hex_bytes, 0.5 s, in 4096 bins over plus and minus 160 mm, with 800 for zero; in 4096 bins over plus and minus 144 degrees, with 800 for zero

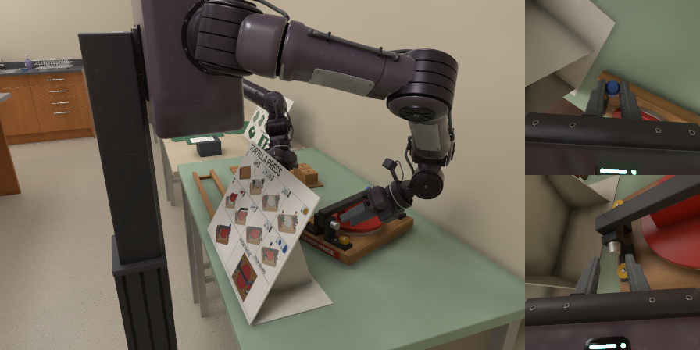R 210 465 859, -72 61 32, 67 51 55, 34. L 56 478 1081, 6 80 -60, 67 41 62, 19. Base. Camera 1396, -1 37 93, 100 2 0

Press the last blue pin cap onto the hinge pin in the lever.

7F97FE7FE800800800B013E265DB9685674A7EDFF2800800800
